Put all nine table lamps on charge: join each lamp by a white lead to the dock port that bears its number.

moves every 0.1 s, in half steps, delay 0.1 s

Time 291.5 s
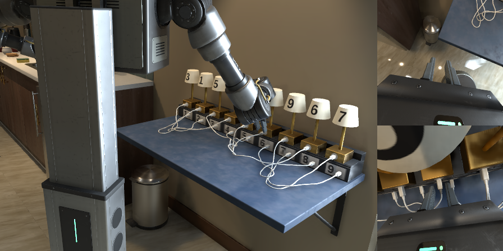C520 R587629608535589529565500424026e554577519 L386604629537582544577500436025e299528586

hold
R500502500
hold
R500500500500500500474
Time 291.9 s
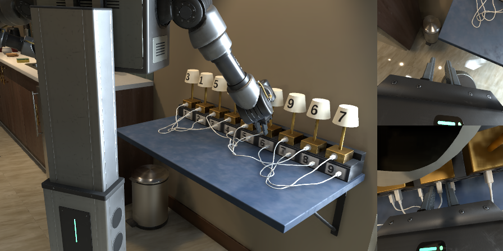C520 R588631608535589529565500424026e556575520 L386604629537582544577500436025e299528586

hold
hold
hold
hold
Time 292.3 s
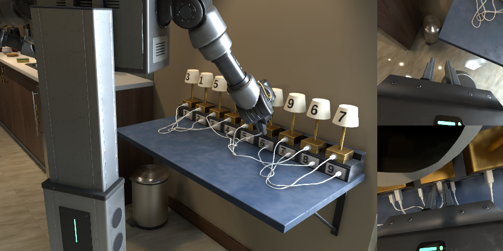C520 R588632609535589529565500424012e556575520 L386604629537582544577500436025e299528586

hold
R502500500
R506502504
R509502507
R513504511
R513504511
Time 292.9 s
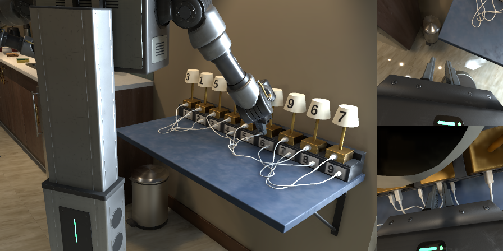C520 R588631609535589529565500424012e556575520 L385604629537582544577500436025e299528586

hold
R513504509
hold
hold
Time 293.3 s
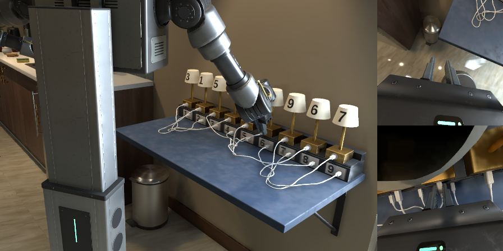C520 R588631609534590529565499424012e556575521 L385604628537582544577500436025e299528586

R506502502
R498500496
R496500496
R496500496
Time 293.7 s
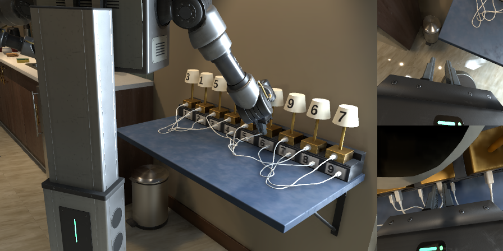C520 R588632609535589529565500424012e556576520 L386604629537582544577500436025e299528586

hold
hold
hold
hold
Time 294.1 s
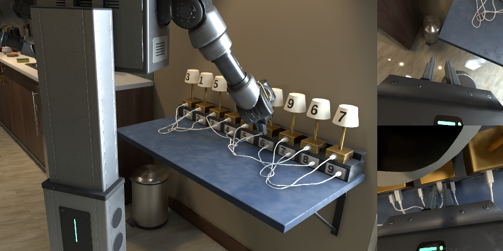C520 R588632609535589530565500424012e556575520 L386604629537582544577500436025e299528586

hold
R500500498500500500513
hold
hold
hold
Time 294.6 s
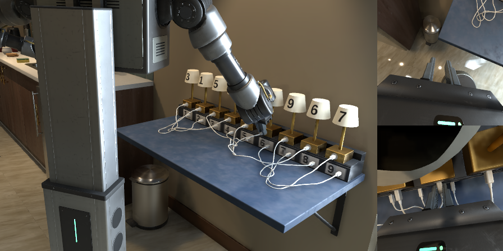C520 R588632608535589530565500424021e556575519 L386604629537582544577500436025e299528586

hold
Re480512502
R500500502e458526501
Re444536502
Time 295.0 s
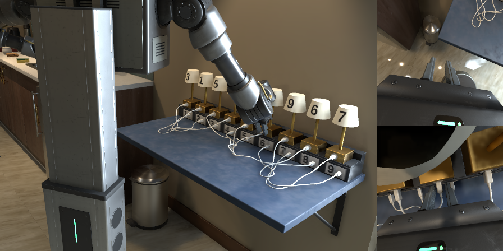C520 R588631608535589530565500424025e555576519 L386604629537582544577500436025e299528586

Re444534503
Re448530504
Re449524506
Re451520508
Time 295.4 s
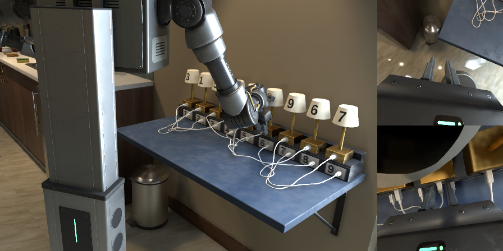C520 R588632608534589530565500424025e541584521 L386604629537582544577500436025e299528586

R498496498e457516509
R491478489e468514499
R482458480
R473450462
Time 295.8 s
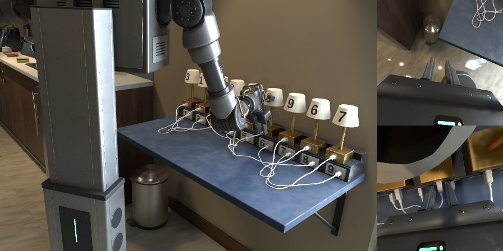C520 R587629607535589530565500424025e534587521 L386605629537582544577500436025e299528586

R464454443
R458466424
R455476416
R455482412
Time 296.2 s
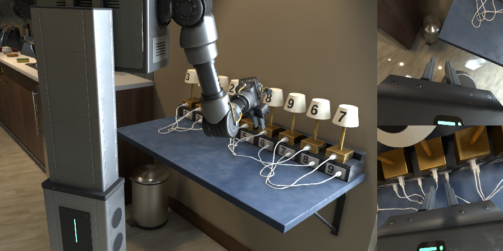C520 R581621598535589530565500424025e528590514 L386604629537582544577500436025e299528586

R457482412
R457482412
R455482414
R458482420
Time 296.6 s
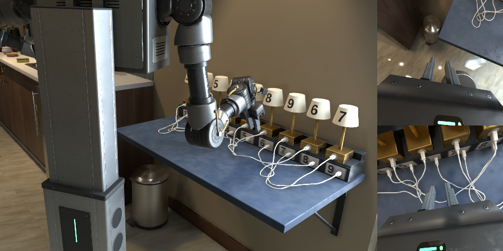C520 R572617580535589530565500424025e513594502 L386604629537582544577500436025e299528586

R464484429
R478492454
R491498481
hold
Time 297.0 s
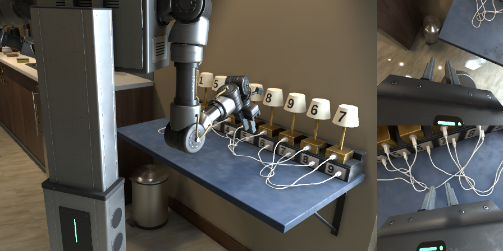C520 R564614567535589530565500424025e499594496 L386604629537582544577500436025e299528586

hold
hold
R487506493
R480514494
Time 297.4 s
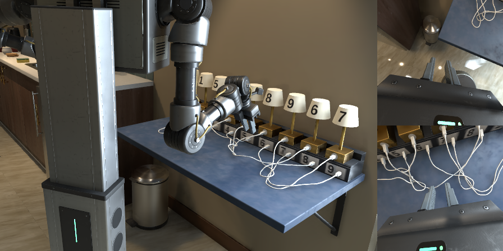C520 R565614567535589530565500424025e499594495 L386604629537582544577500436025e299528586

R501528518
R532540553
R554546577500500502500
R560548583
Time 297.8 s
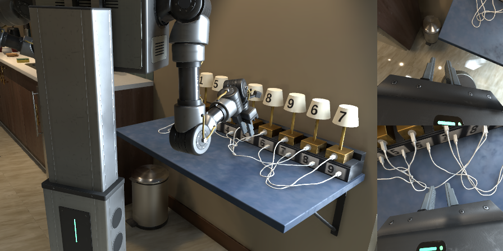C520 R565619570535589529565499424025e507594492 L385604629537582544577500436025e299528586

R562546583
R562542577
R566538574
R567536568
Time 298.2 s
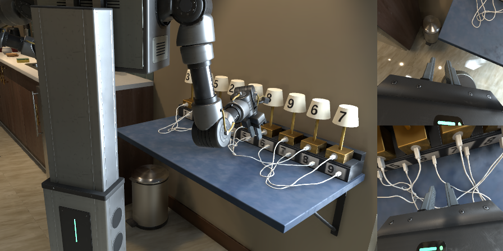C520 R579630588535589529565500424025e525591506 L386604629537582544577500436025e299528586

R558536555
R545532542
R524520522
R507506509
